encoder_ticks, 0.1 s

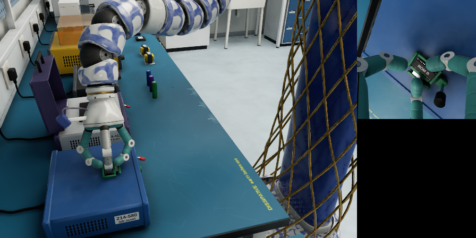R joints -12 17 -15 12 2 -30 124, 739 348 891, 3 44 -90, 1 -90 -44, 29, tips 0 -22 133, 19 11 132, -19 12 132. Torso joints 668. Camera 729 915 1328, -22 -84 -50, -97 26 -1
1907,2243,1879,2190,2074,1712,3456,29,0,-22,133,19,11,132,-19,12,132,668

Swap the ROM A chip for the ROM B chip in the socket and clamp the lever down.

1889,2241,1880,2207,2045,1695,3443,11,0,-15,132,13,8,132,-13,8,132,668
